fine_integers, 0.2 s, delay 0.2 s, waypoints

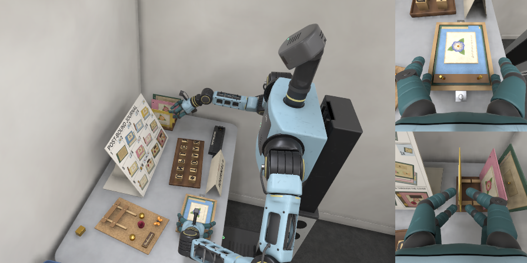R 543 -428 126, 77 -1 -64, 2 -100 3, 16, tips 19 -16 131, 19 16 131, -19 15 131, -19 -16 131. L 295 166 38, 0 -76 -65, -100 1 0, 112, tips 19 73 127, 19 -71 128, -19 -68 130, -19 69 129. Base. Camera 254 830 1083, 9 -76 -64, -98 -19 9
54335,-42766,12569,28278,420,13191,1587,1861,-1583,13121,1857,1624,13076,-1857,1539,13142,-1857,-1557,13142,29510,16638,3755,16978,-17171,7868,11170,1856,7277,12713,1857,-7110,12796,-1857,-6788,13025,-1857,6877,12915,0,0,0

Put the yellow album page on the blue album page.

56462,-42877,10692,28266,407,13195,1589,1861,-1583,13124,1857,1617,13061,-1857,1562,13063,-1857,-1548,13057,29478,16545,3832,16939,-17087,7861,11170,1856,7272,12713,1857,-7147,12808,-1857,-6826,13033,-1857,6866,12923,-10,16,1
